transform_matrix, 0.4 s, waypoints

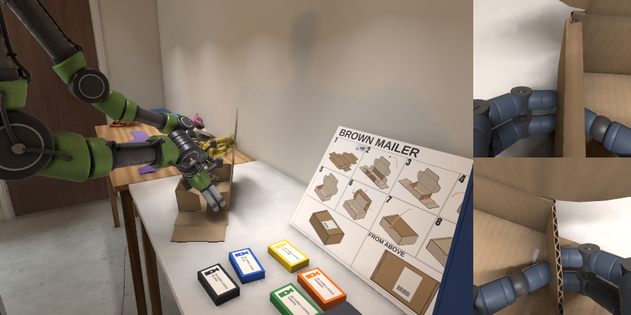R 509 -97 806, 45 -18 -87, -16 -98 12, 0, tips 0 -7 127, 12 7 130, -12 6 131. L 634 118 794, 55 -33 -77, -56 -83 -4, 6, tips 0 20 129, 12 -3 131, -12 -2 130. Base. Camera 139 -773 1222, 51 80 -32, 84 -54 -1
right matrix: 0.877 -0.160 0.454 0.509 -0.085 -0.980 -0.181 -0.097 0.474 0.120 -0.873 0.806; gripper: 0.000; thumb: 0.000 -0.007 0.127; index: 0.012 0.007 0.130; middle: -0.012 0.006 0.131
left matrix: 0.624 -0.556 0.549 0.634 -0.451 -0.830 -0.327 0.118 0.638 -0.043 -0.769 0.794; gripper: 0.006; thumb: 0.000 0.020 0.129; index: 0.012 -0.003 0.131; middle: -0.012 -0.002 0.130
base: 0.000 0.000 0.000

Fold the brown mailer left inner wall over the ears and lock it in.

right matrix: 0.877 -0.157 0.453 0.509 -0.082 -0.980 -0.180 -0.097 0.473 0.121 -0.873 0.805; thumb: 0.000 0.005 0.120; index: 0.012 -0.007 0.121; middle: -0.012 -0.007 0.122
left matrix: 0.576 -0.552 0.602 0.631 -0.429 -0.832 -0.353 0.116 0.696 -0.055 -0.716 0.788; gripper: 0.000; thumb: 0.000 0.018 0.128; index: 0.012 -0.001 0.130; middle: -0.012 -0.001 0.130
